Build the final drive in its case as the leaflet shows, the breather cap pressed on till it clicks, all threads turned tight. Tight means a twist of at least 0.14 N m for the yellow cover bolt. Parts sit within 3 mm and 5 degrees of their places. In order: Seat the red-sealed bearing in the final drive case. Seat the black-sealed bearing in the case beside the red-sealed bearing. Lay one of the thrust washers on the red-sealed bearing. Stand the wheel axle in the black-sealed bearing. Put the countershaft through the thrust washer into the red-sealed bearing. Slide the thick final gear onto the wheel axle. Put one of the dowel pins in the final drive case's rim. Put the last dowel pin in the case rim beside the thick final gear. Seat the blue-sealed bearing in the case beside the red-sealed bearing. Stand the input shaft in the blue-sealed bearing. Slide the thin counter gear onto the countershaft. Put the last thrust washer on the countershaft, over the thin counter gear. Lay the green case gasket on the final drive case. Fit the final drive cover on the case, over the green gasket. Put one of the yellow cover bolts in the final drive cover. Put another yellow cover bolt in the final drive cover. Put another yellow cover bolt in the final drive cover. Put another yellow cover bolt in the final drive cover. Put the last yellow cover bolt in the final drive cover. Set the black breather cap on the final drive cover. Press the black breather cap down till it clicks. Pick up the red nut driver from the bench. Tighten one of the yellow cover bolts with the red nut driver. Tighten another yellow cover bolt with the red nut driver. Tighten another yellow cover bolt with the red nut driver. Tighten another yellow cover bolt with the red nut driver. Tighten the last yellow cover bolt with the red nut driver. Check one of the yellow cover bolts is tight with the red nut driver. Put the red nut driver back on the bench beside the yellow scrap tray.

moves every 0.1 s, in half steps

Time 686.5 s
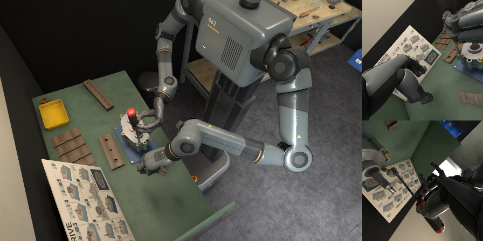C555 R478682365415502447552518417017t517530623i525562625m506564626r486559621e499667496 L497693330502600499597498523055t517490624i527419625m506417625r487460567e609655326

L484400523498492496500t500501500i500501500m500501500r500499500
L484400523498490496500t500499500i500502500m500502500r500499500
L484400523498490498500t500496499i500504499m500505499r500501500
L484400525498492498500t501483498i499508499m500509498r500500497
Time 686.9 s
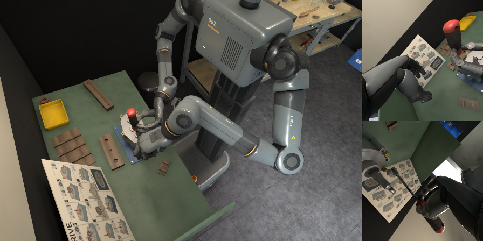C555 R478682365415502447552518417017t517530623i525562625m506564626r486559621e499667496 L494671335504600498595497530049t517487624i526422625m506421625r487459567e598652322

L482404529498492496500t500498500i500501500m500501500r500501500
L475412536498490496500i500498500r500500501
L462442555498490498500
L450474574498492498500
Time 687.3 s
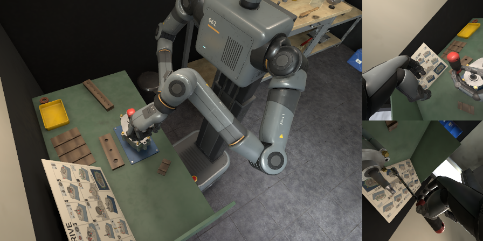C555 R478682364415502447552518417017t517530623i525562625m506564626r486559621e499667496 L488653343506600497593495536045t517484624i526422624m506422625r487460567e581647321

L448492580498494498500
L450498576496492498500
L459500565498492498500
L466500554498494500500
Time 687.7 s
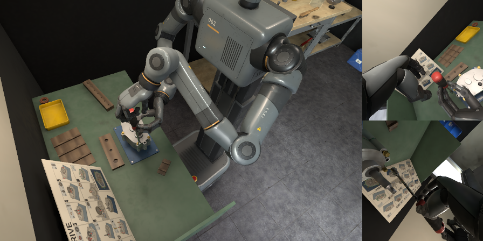C555 R478682365415502447552518417017t517530623i525562625m506564626r486559621e499667496 L478652359509600496591494542046t517484624i526422624m506422625r487460567e562646327

L477500538
L486500525500498500500e477490508
L493500512e488492503
hold
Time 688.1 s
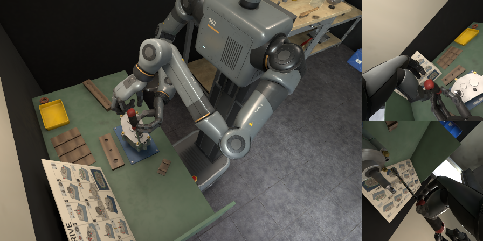C555 R478682365415502447552518417017t517530623i525562625m506564626r486559621e499667496 L474652365509599495590494544046t517484624i526422624m506422625r487460567e556644330

hold
L500508502500504498500
L498520502498506496500
L498526502
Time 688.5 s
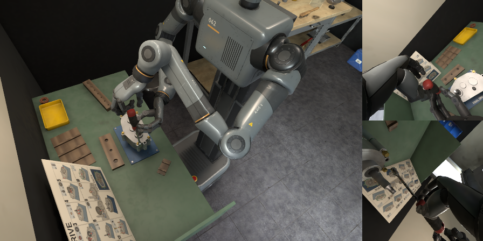C555 R478682365415502447552518417017t517530623i525562625m506564626r486559621e499667496 L473654365510599494591493542046t517484624i526422624m506422625r487460567e556644330

L500528502498504498500
L502530500
L504532496
L506532496
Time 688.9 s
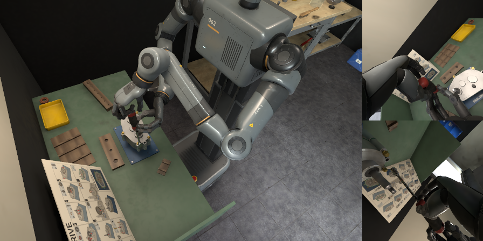C555 R478682365415502447552518417017t517530623i525562625m506564626r486559621e499667496 L474661365511599493591492540046t517484624i526422624m506422625r487460567e559646330

L504530498
L504528498
L504524498
L502512500
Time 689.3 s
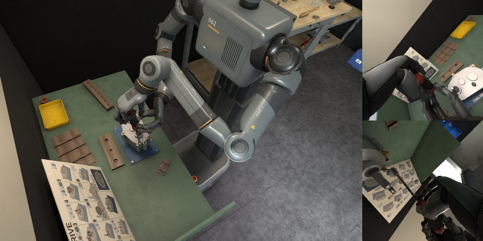C555 R478682365415502447552518417017t517530623i525562625m506564626r486559621e499667496 L475667365511599493591492540046t517485624i526422624m506422625r487460567e562649330

hold
Rm500486493
L500500500t500494500i500505501m500506500
Lt500488500i499511501m500512500
Lt500487500i499512500m500513500
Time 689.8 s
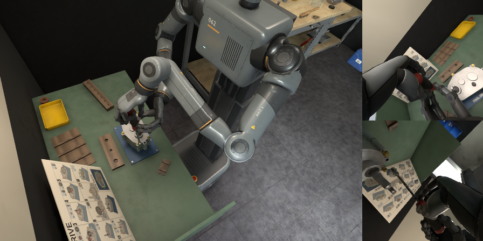C555 R478682365415502447552518417016t517530623i525562625m506564625r486559621e499667496 L475667365511599493591492540037t517480624i526426625m506427625r487460567e562649330

Lt500488500i499513500m500513500
Lt500494500m500501500
Lt500497498i500502499m500503498
Lt501488496i500505497m500506496r500500498
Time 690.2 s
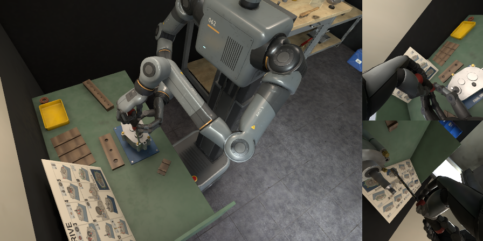C555 R478683365415502447552518417016t517530623i525562625m506564625r486559621e499667496 L474667365511599493591492540025t517475625i525434626m506433626r487460567e562649330

Lt502481494i499508497m500511496r500500497
Lt501484496i499507498m500508497
Lt501485496r500500497
Lr500500497
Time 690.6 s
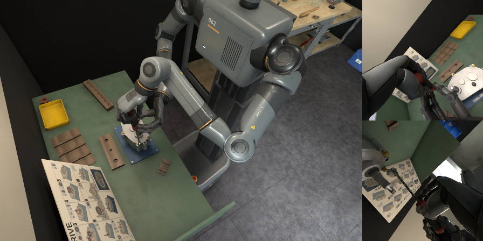C555 R478682365415502447552518417016t517530623i525562625m506564625r486559621e499667496 L475667365511599493591492540023t517474623i525434625m506434625r487460564e562649330

hold
Lr500500497
Rt501513496i499492497m500493497r500500501
Rt501500500i500499500m500499500r500499500
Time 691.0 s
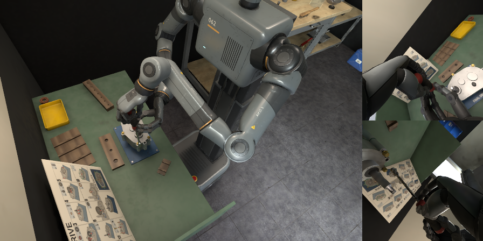C555 R478682365415502447552518417017t517529623i525562625m506564625r486559622e499667496 L475667365511599493591492540023t517473623i525434625m506434625r487460560e562649330

Rt500499500i500501500m500501500r500501500 Lr500499497
Rt500499500i500502500m500502500r500502499
Rt500499500i500502500m500502500r500503500
Rt500498500i500503500m500503500r500504500
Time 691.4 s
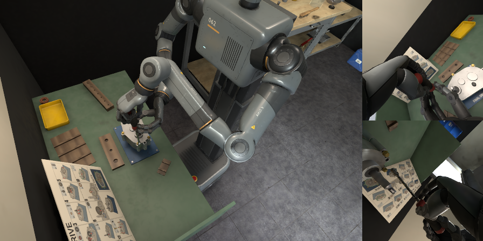C555 R478682365415502447552518417022t517527623i525565625m506567626r486561621e499667496 L475667365511599493591492540023t517473623i525434625m506434625r487459557e562649330

Rt500492500i501510500m500508499r499510500 Lr500499499
Rt500487500i502516499m500512499r499516500
Rt500488500i501514499m500511499r499513500
Ri501507500r499511500
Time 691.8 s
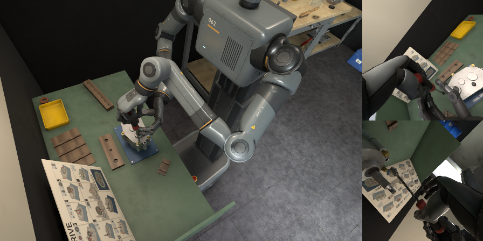C555 R478682365415502447552518417047t517515623i527580624m506579624r485576621e499667496 L475667365511599493591492540023t517473623i525434625m506434625r487458556e562649330

hold
hold
hold
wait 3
R500502500500502500500t500495500i500505500m500505500r500505500 L502496500500498500500
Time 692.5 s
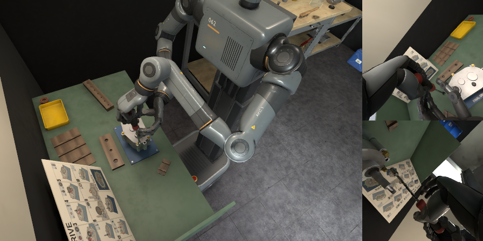C555 R478682365415502447552518417050t517513623i527580625m506580624r484580621e499667496 L475667365511599493591492540023t517473623i525434625m506434625r487458556e562649330

R500504500t500489500i501510500m500511500r499511500 L502492500502496502500
R500506500498502500500t500486500i501514500m500514500r499514500 L502490500502494504500
R498506500 L504492498504492506500
R498506498498502500500 L504494498503488508500
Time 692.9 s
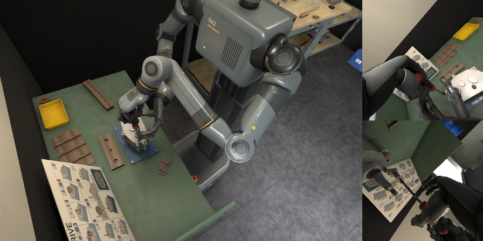C555 R478684365414502449551517416078t516500624i528594625m506594624r483594621e500668496 L475666364508600496589495545023t517473623i525434625m506434625r487458556e563650330

R498506498498502502500 L506496498503486508500
R498508500498502500500 L506500498506488506500t502484496i499508498m500509497r500499500
R498506500498502500500 L506502498506488506500t502482495i499509498m500510497
R500504500 L504502498504490506500t502480494i499510497m500511496
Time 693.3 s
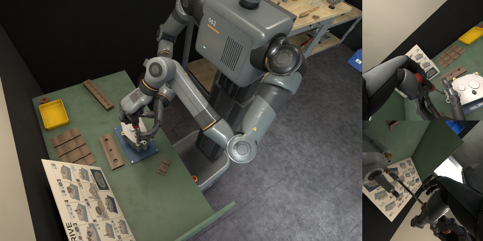C555 R477685364413501450550516415080t516499623i528595625m506595624r483595621e500669495 L476666364503600500585498553023t517473623i525435625m506434625r486457556e565652331

R500502500498502500500 L504504500502494504500
L502502500500496502500
hold
R500500500
hold
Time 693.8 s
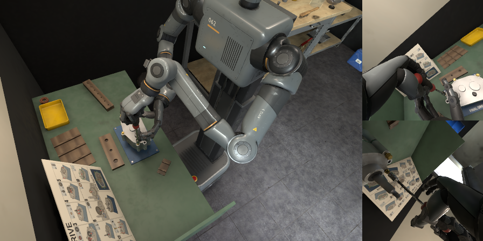C555 R477685364413501451549515414080t516499623i528595625m506595624r483595621e501669495 L476666364501600500583499555022t516473623i525435625m506434625r486457556e566653331

hold
L500500500
L500502500
L500504500
L500504500
hold
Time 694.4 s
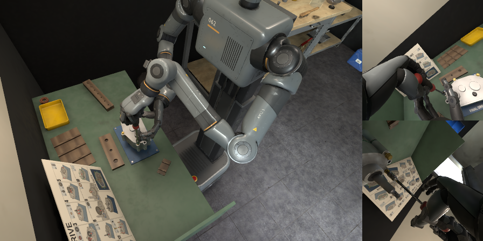C555 R477685364413501451549515414080t516499623i528595625m506595624r483595621e501669495 L476667364501600500583499555022t516473623i525435625m506434625r486457556e566653331

L502502500
L502502500
R500500500
Lt501483495i499507498m500511496
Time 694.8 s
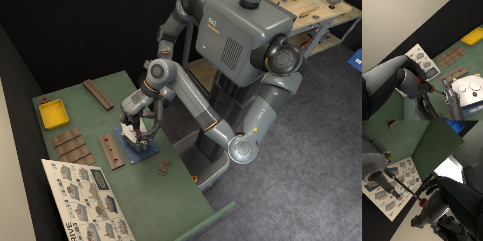C555 R477685364413501451549515414080t516499623i528595625m506595624r483595621e501669495 L476667364501600500583499555011t518465621i525442623m506433625r486457556e566653331

L500508500
Li500503500m500507498
Lt501495498i500504499m500504499
Lt499512505i500495503m500494504r500503510
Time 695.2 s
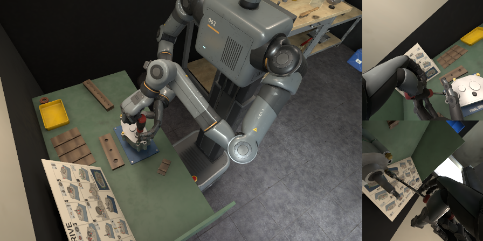C555 R477685364413501451549515414080t516499623i528595625m506595624r483595621e501669495 L476668364501600500583499555000t518455619i524444623m506446621r486457556e567653331

Lt499505503i500498501m500497503r500503509
Lt499510504i500497502m500495503r500502509
Lm500498501
hold
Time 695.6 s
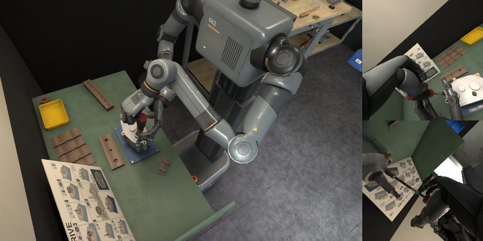C555 R477685364413501450549515414080t516499623i528595625m506595624r483595621e501669495 L476668364501600500583499555007t517465623i525441625m506441624r487460566e567653331

hold
hold
hold
hold
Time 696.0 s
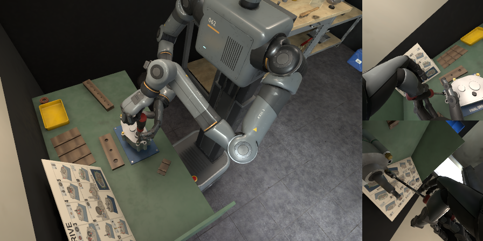C555 R477685364413501450549515414080t516499623i528595625m506595624r483595621e501669495 L476668364501600500583499555009t517466623i525440625m506441624r487460567e567653331

hold
hold
hold
hold
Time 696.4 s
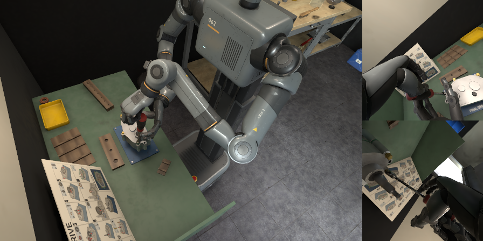C555 R477685364413501451549515414080t516499623i528595625m506595624r483595621e501669495 L476668364501600500583499555009t517466623i525440625m506441624r487460567e567653331

hold
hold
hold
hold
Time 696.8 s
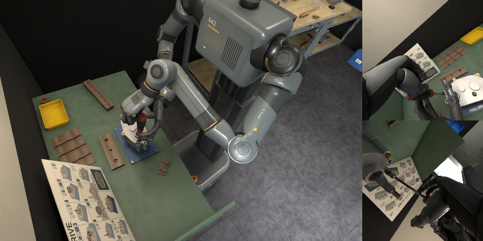C555 R477685364413501451549515414080t516499623i528595625m506595624r483595621e501669495 L476668364501600500583499555009t517466623i525440625m506441624r487460567e567653331

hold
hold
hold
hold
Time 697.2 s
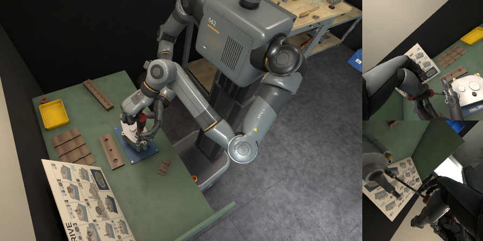C555 R477685364413501451549515414080t516499623i528595625m506595624r483595621e501669495 L476668364501600500583499555009t517466623i525440625m506441624r487460567e567653331

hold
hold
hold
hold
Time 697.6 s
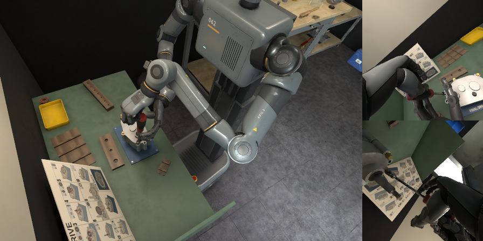C555 R477685364413501451549515414080t516499623i528595625m506595624r483595621e501669495 L476668364501600500583499555009t517466623i525440625m506441624r487460567e567653331

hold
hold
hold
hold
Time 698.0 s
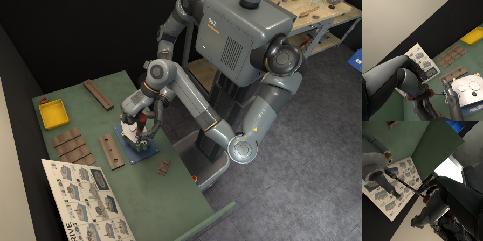C555 R477685364413501450549515414080t516499623i528595625m506595624r483595621e501669495 L476668364501600500583499555009t517466623i525440625m506441624r487460567e567653331

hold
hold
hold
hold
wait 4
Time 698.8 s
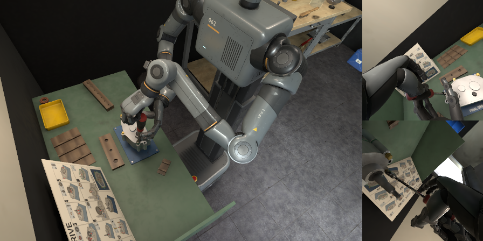C555 R477685364413501450549515414080t516499623i528595625m506595624r483595621e501669495 L476668364501600500583499555009t517466623i525440625m506441624r487460567e567653331

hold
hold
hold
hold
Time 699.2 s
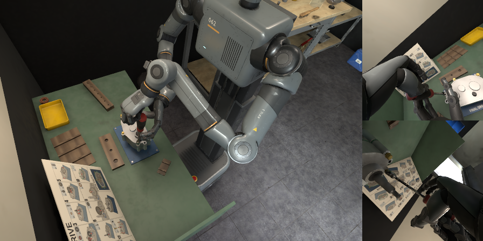C555 R477685364413501450549515414080t516499623i528595625m506595624r483595621e501669495 L476668364501600500583499555009t517466623i525440625m506441624r487460567e567653331

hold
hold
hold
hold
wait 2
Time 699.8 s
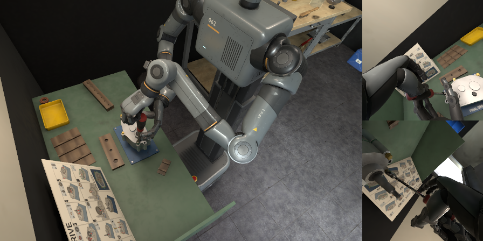C555 R477685364413501451549515414080t516499623i528595625m506595624r483595621e501669495 L476668364501600500583499555009t517466623i525440625m506441624r487460567e567653331

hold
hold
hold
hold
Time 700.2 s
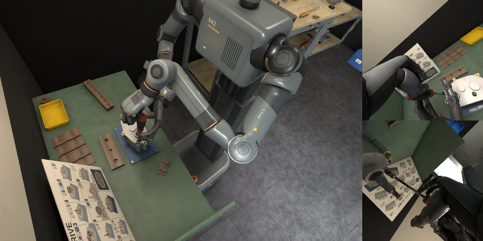C555 R477685364413501451549515414080t516499623i528595625m506595624r483595621e501669495 L476668364501600500583499555009t517466623i525440625m506441624r487460567e567653331

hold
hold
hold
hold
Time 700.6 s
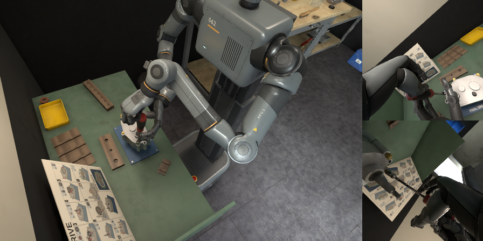C555 R477685364413501451549515414080t516499623i528595625m506595624r483595621e501669495 L476668364501600500583499555009t517466623i525440625m506441624r487460567e567653331

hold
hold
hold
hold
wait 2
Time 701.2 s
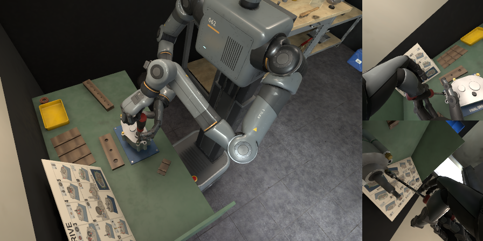C555 R477685364413501451549515414080t516499623i528595625m506595624r483595621e501669495 L476668364501600500583499555009t517466623i525440625m506441624r487460567e567653331

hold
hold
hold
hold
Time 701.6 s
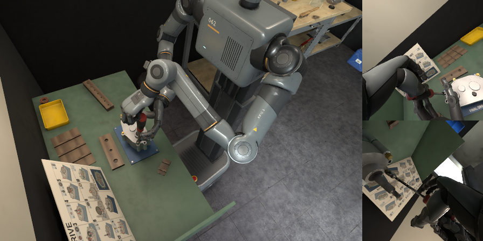C555 R477685364413501451549515414080t516499623i528595625m506595624r483595621e501669495 L476668364501600500583499555009t517466623i525440625m506441624r487460567e567653331

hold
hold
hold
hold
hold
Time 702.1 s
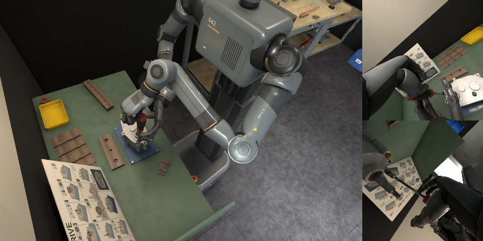C555 R477685364413501451549515414080t516499623i528595625m506595624r483595621e501669495 L476668364501600500583499555009t517466623i525440625m506441624r487460567e567653331

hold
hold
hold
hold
